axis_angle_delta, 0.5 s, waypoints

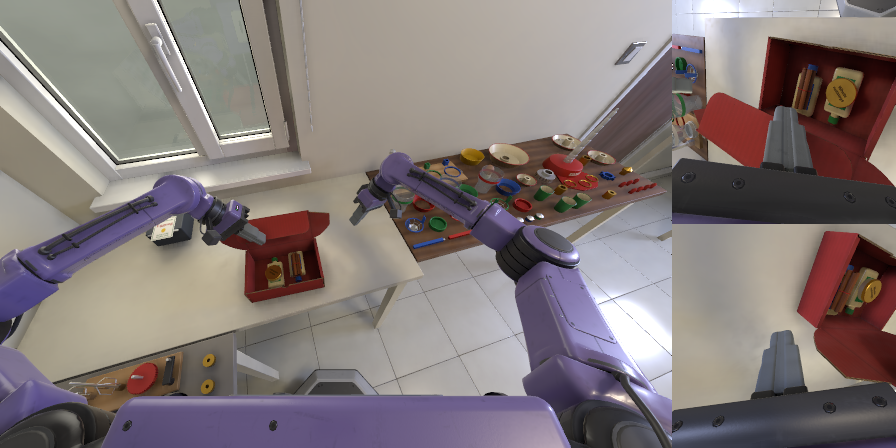R 581 -61 169, -9 46 -88, -62 67 41, 0. L 474 206 220, 2 -58 -81, -19 80 -58, 0. Base. Head 0 52. Camera 127 0 722, 62 0 -78, 0 -100 0

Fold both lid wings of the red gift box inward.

right position: -0.1 0.0 0.0
left position: 0.3 8.2 5.9; rotation: 0.35 -0.65 -0.67 7.1
base: 0.0 0.0 0.0
head: 0.1 0.0
